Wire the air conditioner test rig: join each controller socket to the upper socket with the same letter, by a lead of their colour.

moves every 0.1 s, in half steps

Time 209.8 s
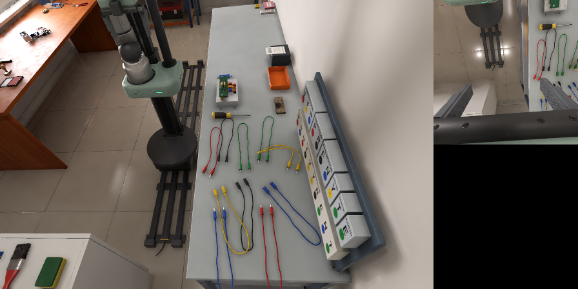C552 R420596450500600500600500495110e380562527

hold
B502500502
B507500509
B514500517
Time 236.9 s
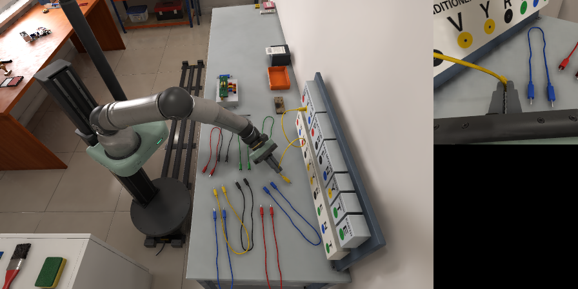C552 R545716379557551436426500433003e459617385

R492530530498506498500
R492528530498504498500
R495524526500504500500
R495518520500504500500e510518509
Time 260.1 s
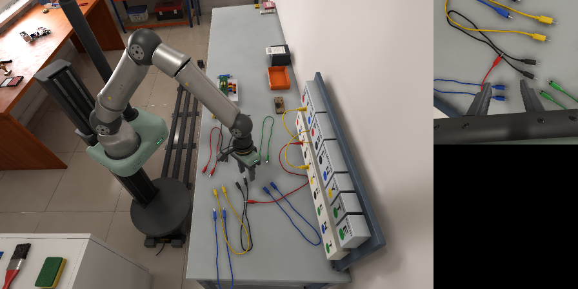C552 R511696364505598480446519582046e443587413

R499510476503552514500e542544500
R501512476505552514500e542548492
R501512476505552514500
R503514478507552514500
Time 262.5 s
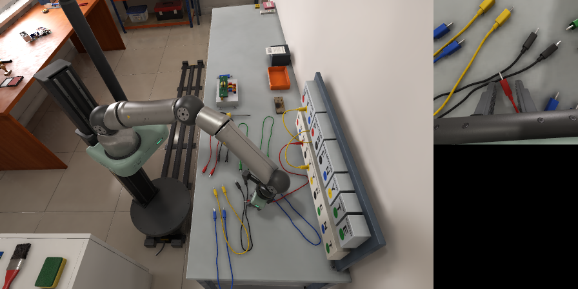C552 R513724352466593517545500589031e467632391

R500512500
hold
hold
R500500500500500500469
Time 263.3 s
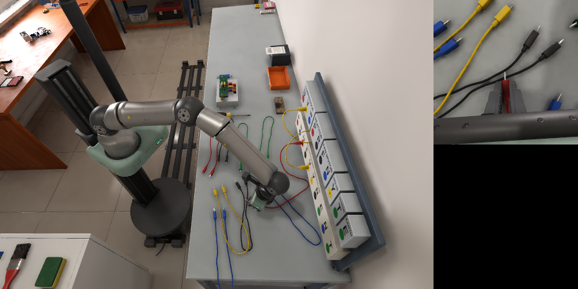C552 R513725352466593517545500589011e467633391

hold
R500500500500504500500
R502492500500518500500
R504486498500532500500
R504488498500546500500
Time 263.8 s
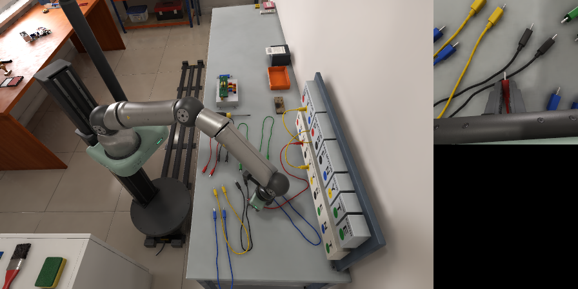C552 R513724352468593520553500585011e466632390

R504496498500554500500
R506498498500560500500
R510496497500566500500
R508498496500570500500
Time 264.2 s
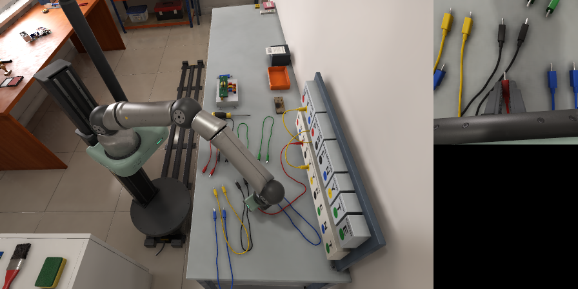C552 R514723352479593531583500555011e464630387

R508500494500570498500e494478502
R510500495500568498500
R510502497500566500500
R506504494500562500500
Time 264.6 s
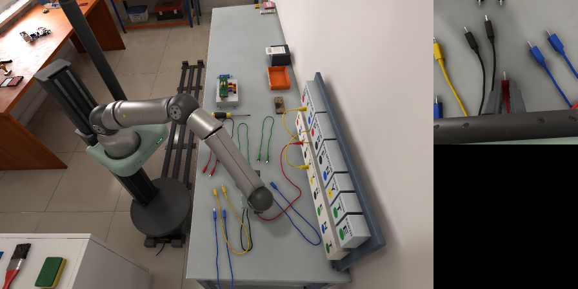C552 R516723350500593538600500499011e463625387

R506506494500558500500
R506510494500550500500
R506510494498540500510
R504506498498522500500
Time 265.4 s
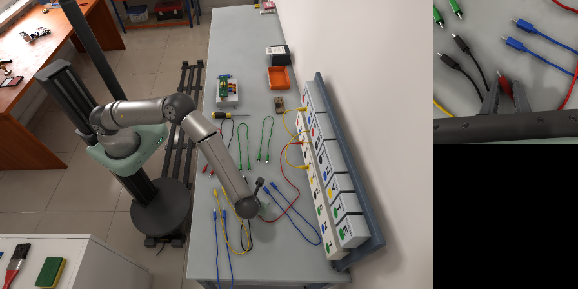C552 R518725349521586546591500458021e461623382

R502496502551500475500
R502498500549500477500
R500498500541500480500
R500500500525500487500
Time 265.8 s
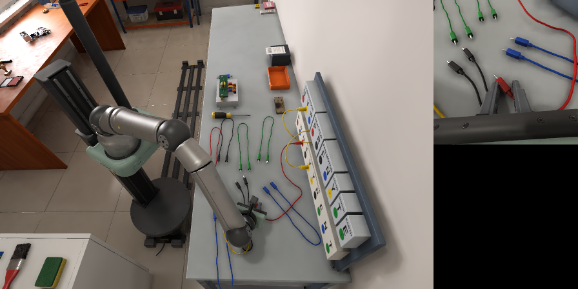C552 R518724350533561572591500458021e456634365

hold
R500500500
hold
hold
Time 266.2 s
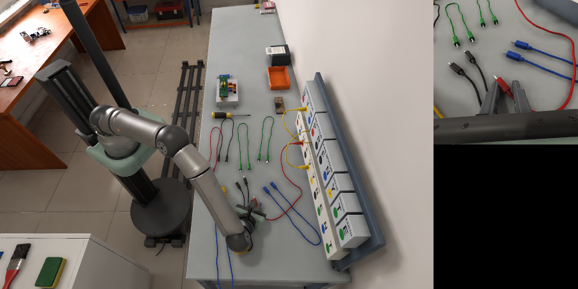C552 R518724349534557574591500458021e455635363

hold
hold
hold
R502500506500500500506
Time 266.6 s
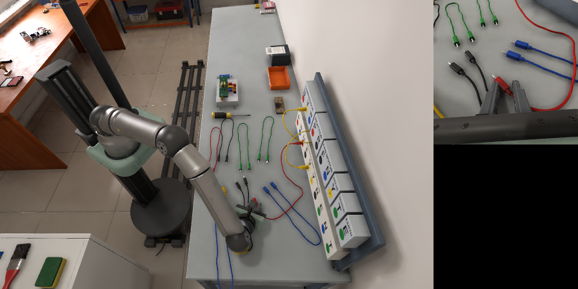C552 R518724349534557574591500458021e455635363

R503500512500500500490
R501500510500498500490
R500500502500498500473
hold
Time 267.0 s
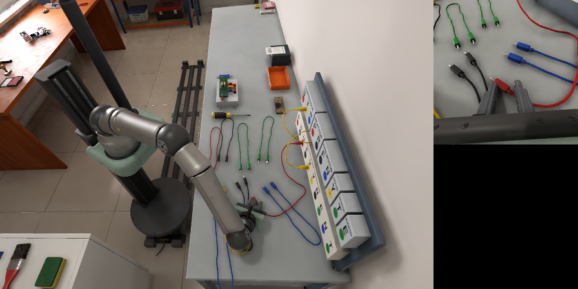C552 R519724351534557575591500459027e455635364

hold
hold
hold
hold
hold
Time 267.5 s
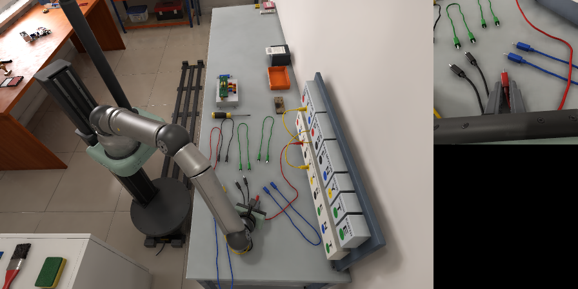C552 R518724351534557575591500459010e455635364

R500476504
R499448512500502500500
R498424532502510502500
R495412550504520506500e489396555
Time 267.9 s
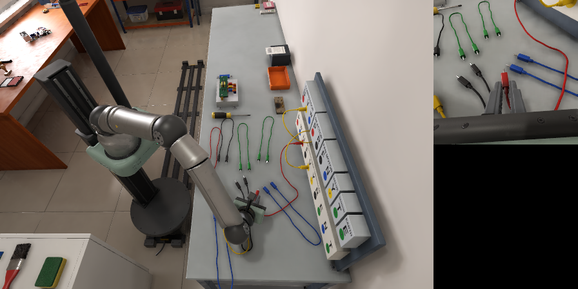C552 R518714354536557574590501456010e454625367

R494412566504528508500
R496422574506532508500
R499432580508534508500
R501438584508536508500
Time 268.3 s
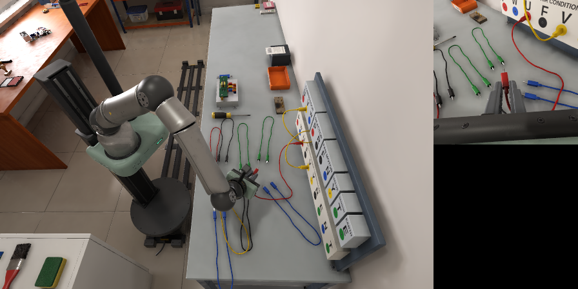C552 R518697370549557566576508436010e448601382

R503442590508536508500
R505446588508536508500
R509452589510538507500
R513454591510538507500e448444569
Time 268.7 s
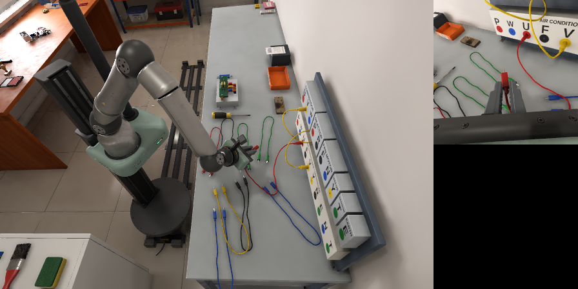C552 R519685390563557553554516418010e436583398

R517458591510538505500e450452569
R523460591510538505500
R531462588510538505500
R539464588510538503500
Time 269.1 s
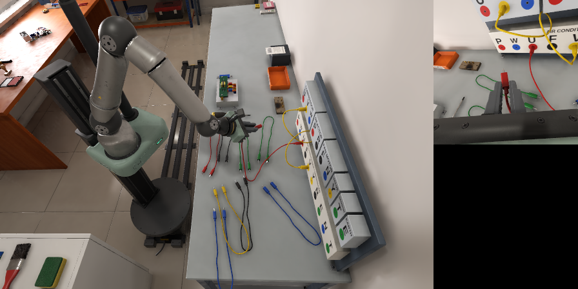C552 R524676410574556537527525407010e426574411

R549470585510538501500
R559472581510536501500
R576476572510530501500
R589482561508524500500
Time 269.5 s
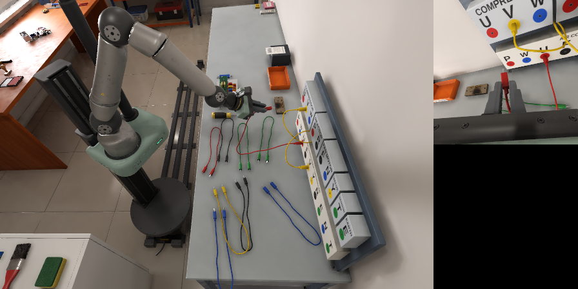C552 R537670428581555521502532405010e425574422

R604490546504514500500
R606494530
R588496511500502498500
R558498499
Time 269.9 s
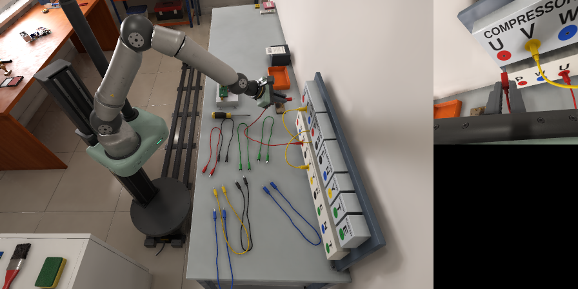C552 R557668435582555516495534406010e436582425

R528498498
R510500495
hold
hold
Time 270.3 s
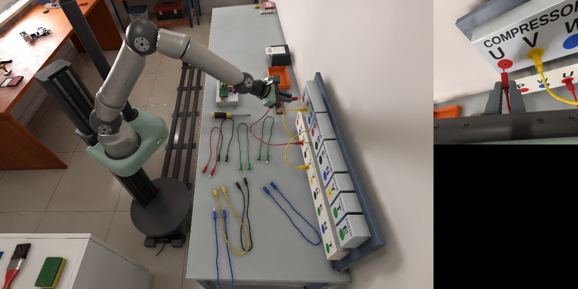C552 R561668435583554516496534406010e439584424

hold
R504500498
R510500499
R512502499
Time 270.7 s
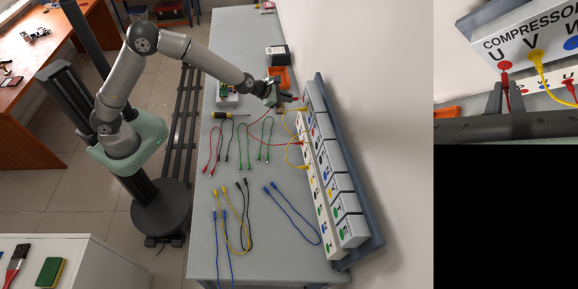C552 R562668435582554516496534406010e440585423

R512500499
R512498501
R510500501
R512500501
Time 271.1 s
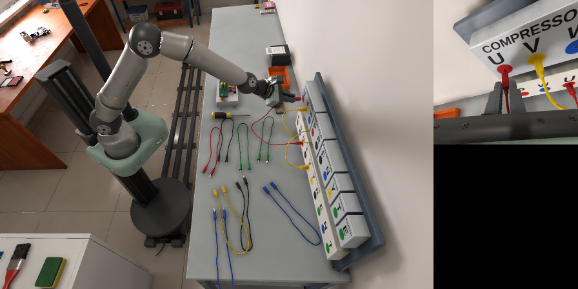C552 R565668435582554516496534406010e441586422

R512500499
R514500499
R516500499
R518500499
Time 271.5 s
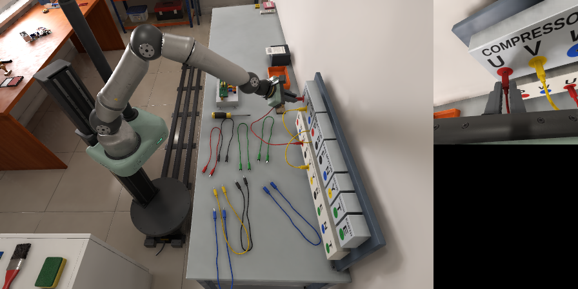C552 R566668435582555516496534406010e442587420

R522500499
R522500499
R518502499
hold
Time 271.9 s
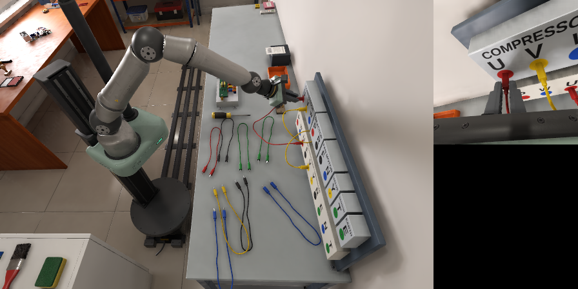C552 R567668435582555516496534406010e443588418

hold
hold
hold
hold
R508500498
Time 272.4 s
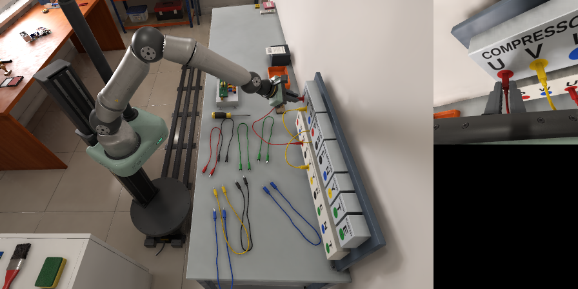C552 R567668435582555516496534406010e443588418

R502500498500500498514
hold
R500502500
hold
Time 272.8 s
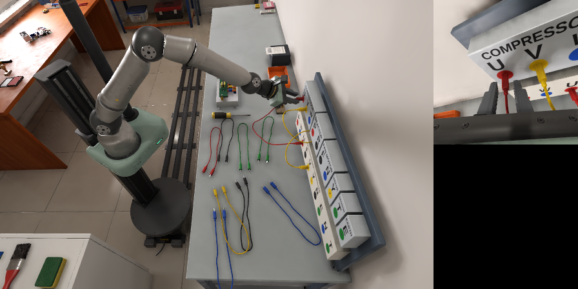C552 R568668435582554516496534406024e443588419

hold
hold
R488492499
R476484497
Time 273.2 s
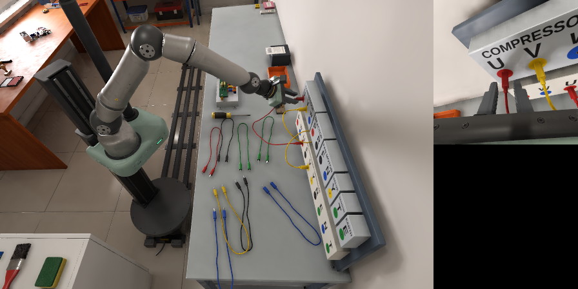C552 R566667434582554516496534406024e442587420

R462474494
R448472491500500500511
R425476486498496500500
R405488479498492500500
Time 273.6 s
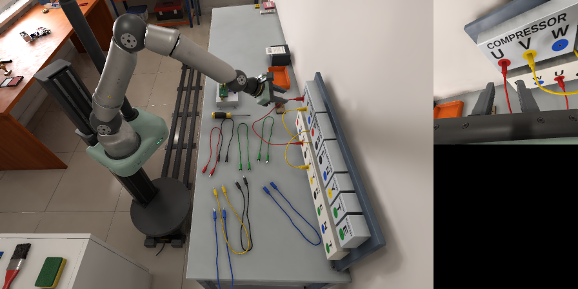C552 R552662432582554517498533406035e432579420

R402498460496480500500
R409506447492466500500
R420512431490460499500
R428516426490458499500
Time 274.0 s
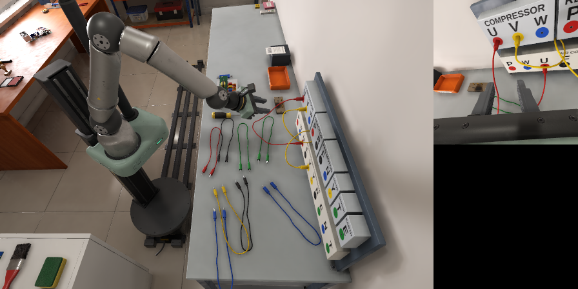C552 R533663419577555533521527406035e421572409

R439520418490456499500e498502456
R447522411490456497500
R455526409492456498500
R461530408492456498500
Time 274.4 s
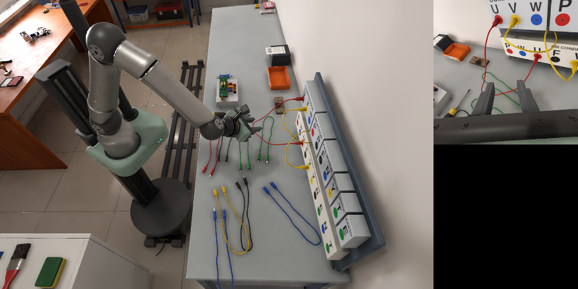C552 R522668400564556553551520417035e423574399

R469532406492456496500
R475536404492456494500
R481540405492458494500
R487544407492458492500
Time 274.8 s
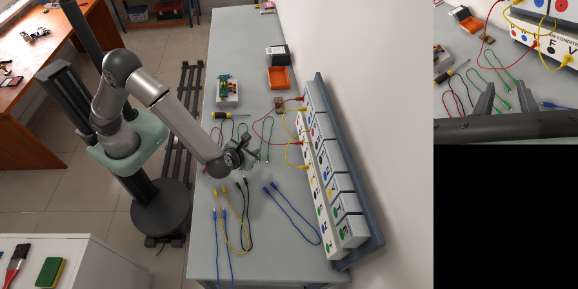C552 R517675382549557566574514434035e432584385

R493548407494458492500
R501554408494458492500
R513562415496460492500
R520566421496462492500
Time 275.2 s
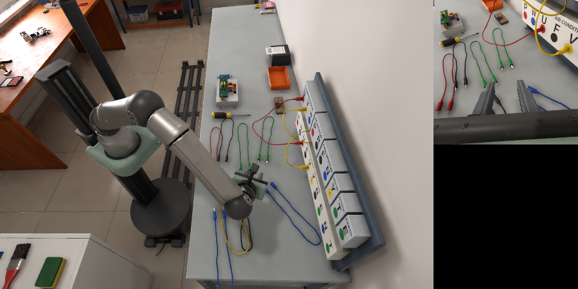C552 R518689360526557578593506464035e443605368

R528566435496468492500
R533562450498474492500
R536560462498480494500
R538554472498488496500
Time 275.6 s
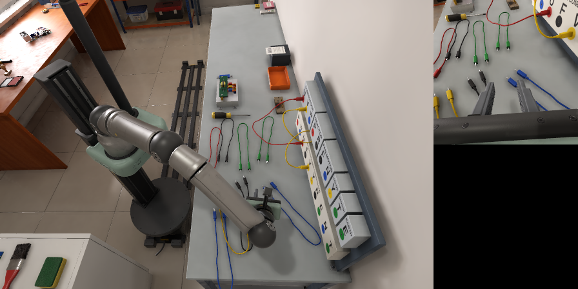C552 R525703349514557581598501482035e451635358

R531540484498494498500
R516518493500498498500
hold
hold
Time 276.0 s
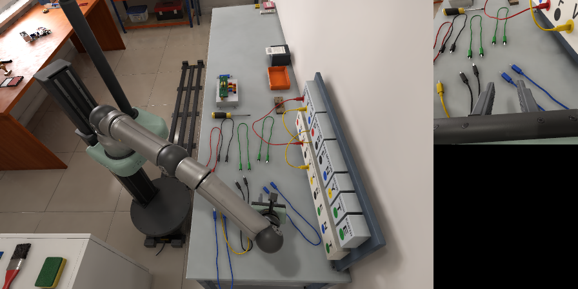C552 R528706348513557581599500484035e452651356

hold
R505508524
R507518548500498500500
R509528561500496500500
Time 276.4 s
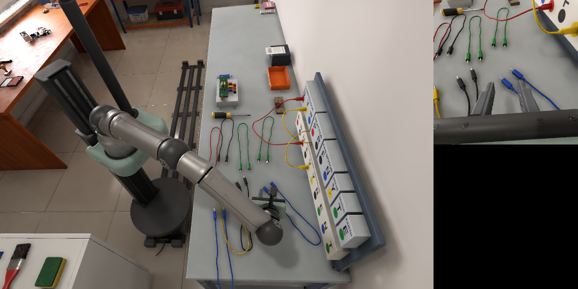C552 R529709355512557581599500485035e454646358

R509540557500496500500
R509550551
R508556542
R505548524
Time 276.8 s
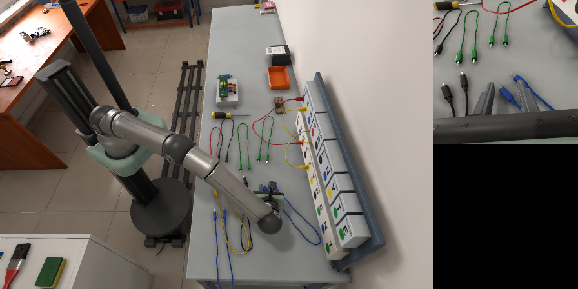C552 R530720365511557581599500487035e457646363

R501536510
R500524502
R500512500
hold
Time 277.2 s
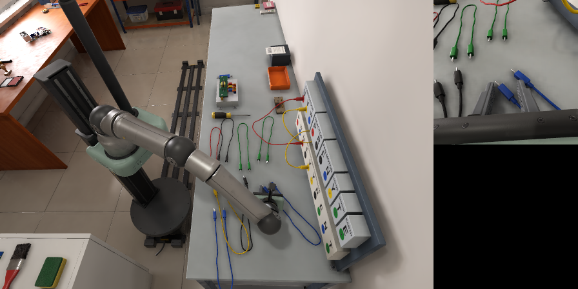C552 R531724366511557581599500486035e457649363

hold
R500500500500500500464
hold
hold
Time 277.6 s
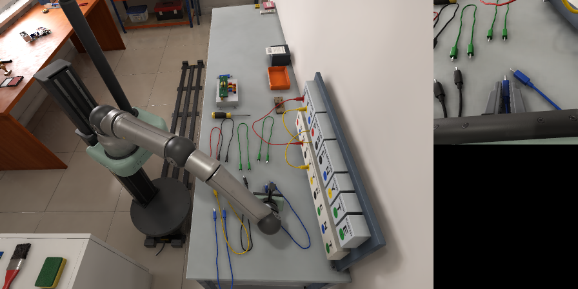C552 R531724366511557581599500486011e457650363

hold
hold
hold
R500474498e502478508
R498446498500502500500
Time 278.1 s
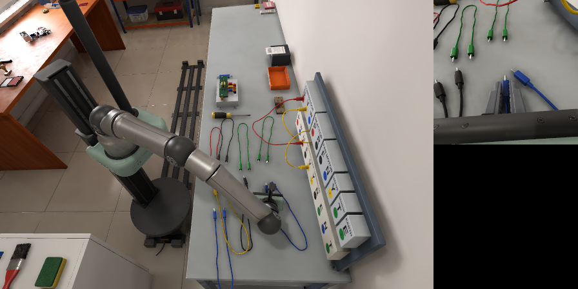C552 R530722365511557581599500486011e458648364

R500422494498518500500
R503412490500536500500
R503410486500546500500
R505422482500550500500
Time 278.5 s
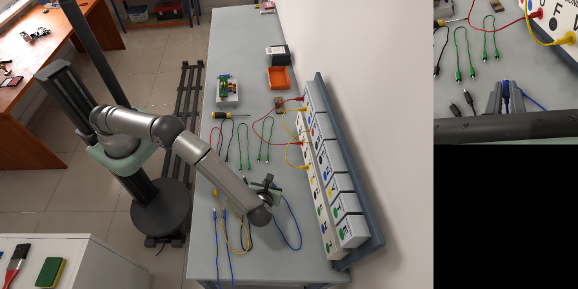C552 R531704363530557576593500464011e452623365

R507430480500552500500
R509436480500552500500
R511440479500552500500e462420536
R513444477500552500500
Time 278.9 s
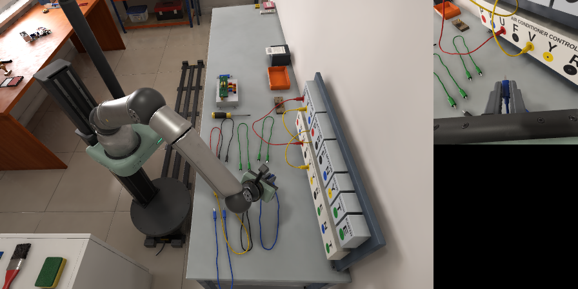C552 R533690359557557559572500430011e443603371

R515446475500554500500
R520448473500554500500
R523452475500554500500
R530454474498554500500
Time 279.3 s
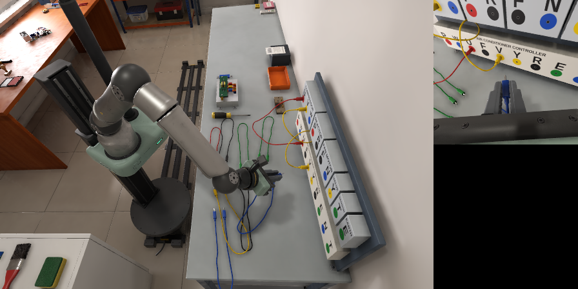C552 R537678353576557531538500407011e436590379

R538456472498554500500
R550462473500550500500
R571468476500540500500
R589476477500528500500
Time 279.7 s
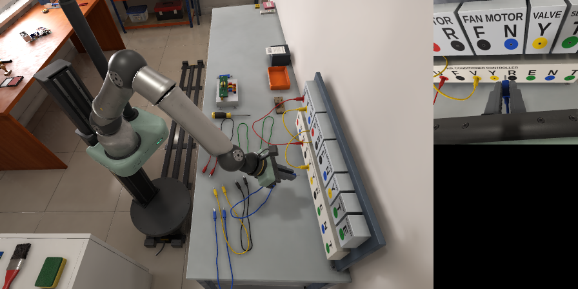C552 R548670347582557502502500400011e436587387

R581488485498514500500
R558496493
R530498498
hold
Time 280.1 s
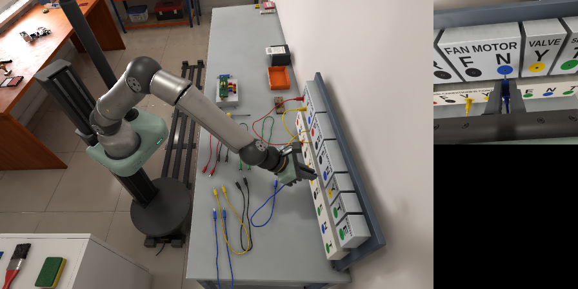C552 R561668345582558496496500400011e444593388

R500500500
hold
hold
hold
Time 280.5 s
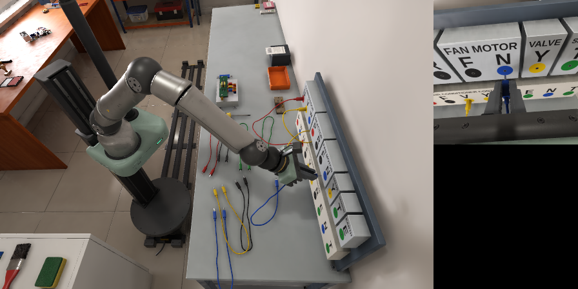C552 R561668345582557496496499400011e444593388

hold
R504500500
R508500500
R510502501
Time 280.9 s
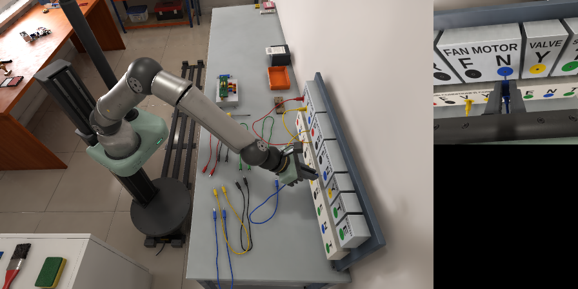C552 R562668345582557496496500400011e444594388

R510502501
R512502499
R512500499
R510500499
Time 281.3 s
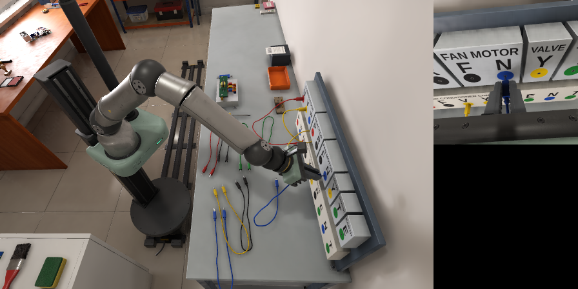C552 R565669345582557496496499400011e446596388

R512500501
R514500501
R516500501
R514500501
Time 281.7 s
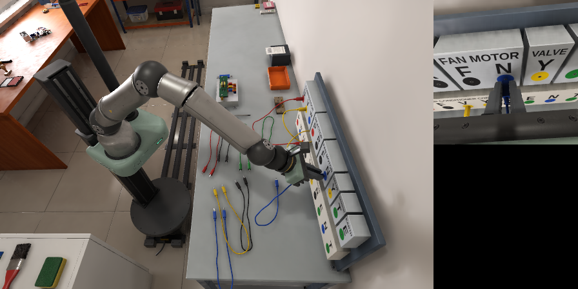C552 R566668345581558496496499400011e447597389

R518500501
R520500501
R516500501
hold
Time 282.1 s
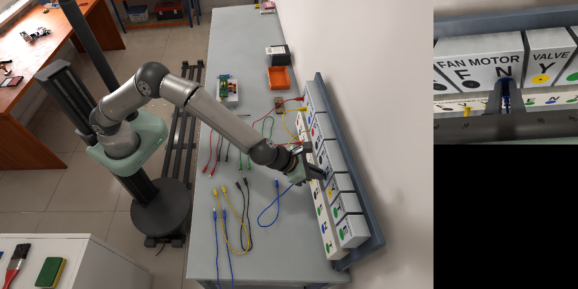C552 R567668345581558496496499400011e448598389

hold
hold
R508500500
R502500500500500496514
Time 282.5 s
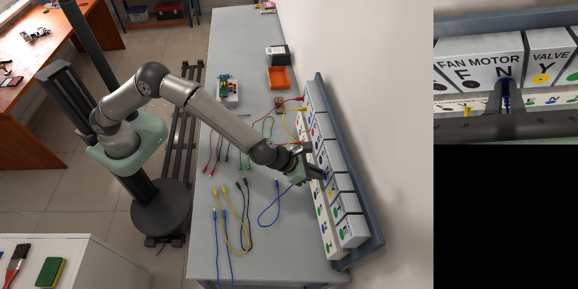C552 R567668345581558496496499400011e448598389

R500500500
R500500500
hold
hold
hold
